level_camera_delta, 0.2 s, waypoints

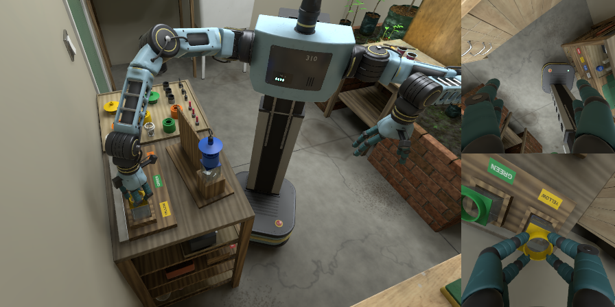R -256 743 484, -3 100 -5, 76 -1 -65, 25, tips 20 -20 129, 19 21 130, -19 20 130, -19 -20 130. L 480 584 563, 0 100 0, -98 0 19, 112, tips 19 66 131, 19 -66 131, -19 -66 131, -19 66 131. Base. Camera 1708, 4 74 68, 100 -5 0

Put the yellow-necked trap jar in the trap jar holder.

R499500501500500500485t498525488i503458472m503460475r503541473 L499500500 B500500500
